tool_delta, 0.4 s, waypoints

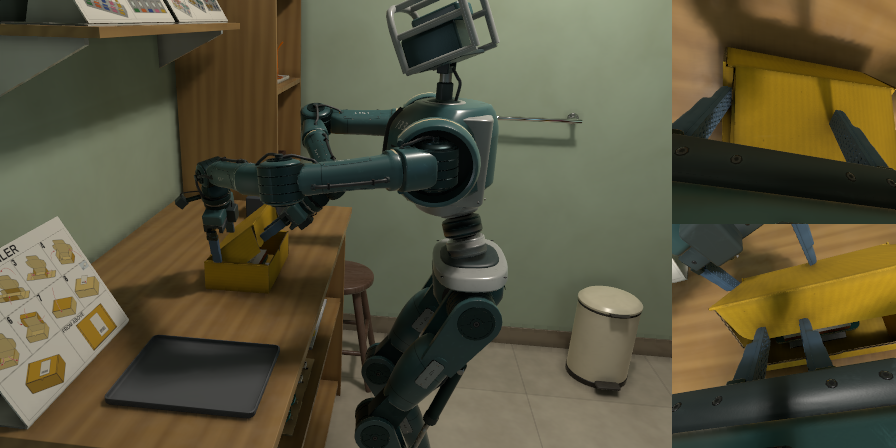R -158 513 1359, -75 65 9, 12 -1 99, 34. L -270 544 1363, 3 95 30, 11 -30 95, 110. Base. Camera 649, 1 34 94, 100 -2 0

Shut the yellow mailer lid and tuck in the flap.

R473500512 L499498518515499500501 B500500500
